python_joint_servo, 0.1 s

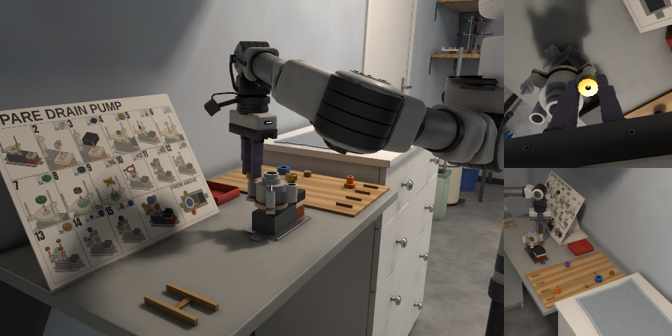R joints -60 101 76 116 74 98 74, 660 4 124, 1 1 -100, 74 -67 0, 23. Torso joints 614. Base. Camera 419 858 363, 26 -93 -26, -96 -27 1
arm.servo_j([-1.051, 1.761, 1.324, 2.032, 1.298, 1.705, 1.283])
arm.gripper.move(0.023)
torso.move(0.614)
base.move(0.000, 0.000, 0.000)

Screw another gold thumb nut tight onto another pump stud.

arm.servo_j([-1.046, 1.741, 1.314, 2.029, 1.309, 1.719, 1.821])
arm.gripper.move(0.014)
